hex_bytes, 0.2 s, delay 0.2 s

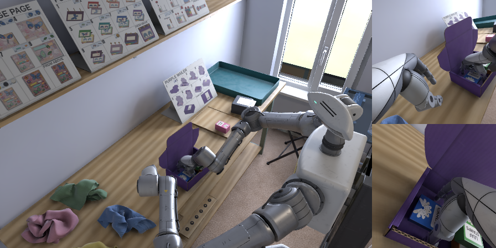R -14 1155 1027, -1 100 1, -72 -2 70, 64, tips 9 -6 133, 16 102 135, 7 47 80, -11 44 71. L -128 998 851, 24 93 29, 41 18 -90, 17, tips 15 -28 134, 17 -74 135, 7 -47 80, -11 -43 71. Base. Camera 1172, -1 62 78, 100 1 0

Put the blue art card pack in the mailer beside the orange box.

7FF8027FB8008008008DC8058318078007D68028008007DE8008007E5800800800800800800D6F800800800800800800800800800800800800800800800
